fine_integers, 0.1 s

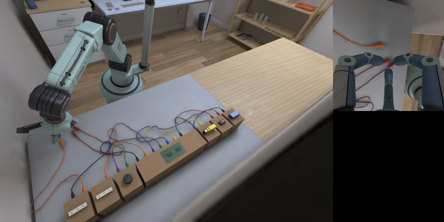R 350 -414 87, -36 -25 -90, -86 47 21, 24, tips 0 -20 133, 17 10 132, -17 10 133. Base. Camera 839 -260 636, -50 39 -78, 56 83 6
34959,-41385,8684,14259,-22774,358,2426,0,-2023,13259,1731,1004,13249,-1726,1040,13293,0,0,0

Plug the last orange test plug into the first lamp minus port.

34953,-41377,8696,14258,-22778,357,2467,0,-2007,13248,1694,1005,13311,-1742,1074,13288,-88,-2872,16
